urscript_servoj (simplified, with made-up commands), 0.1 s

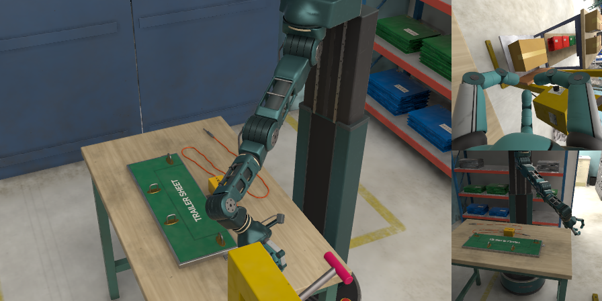R joints -20 62 18 32 -104 -26, 549 347 961, -2 75 -66, 84 37 40, 28, tips 0 -23 137, 19 11 137, -19 11 137. Torso joints 720. Base. Camera 1450 1105 2148, -57 -60 -56, -73 69 0
servoj([-0.3575, 1.0748, 0.3108, 0.5588, -1.8234, -0.4599])
rq_move(207)
set_thumb([0.000, -0.023, 0.137])
set_index([0.019, 0.011, 0.137])
set_middle([-0.019, 0.011, 0.137])
set_torso([0.720])
set_base([0.000, 0.000, 0.0000])

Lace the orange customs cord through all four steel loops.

servoj([-0.2690, 1.0031, 0.3850, 0.5733, -1.8042, -0.7598])
set_index([0.020, 0.011, 0.136])
set_middle([-0.020, 0.011, 0.136])
set_base([0.000, 0.000, -0.0002])
